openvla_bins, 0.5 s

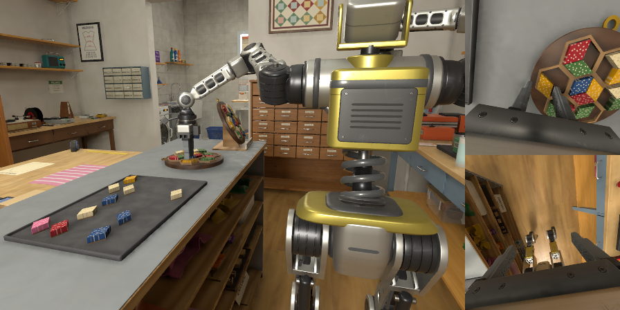R 515 -237 1018, 1 97 24, 96 6 -28, 110. L -166 -1 1110, 1 97 23, 15 -23 96, 41. Base. Camera 313, -1 -97 -24

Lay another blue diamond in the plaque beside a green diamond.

128 128 128 128 128 128 255 112 135 47 128 80 117 95 128 128 128
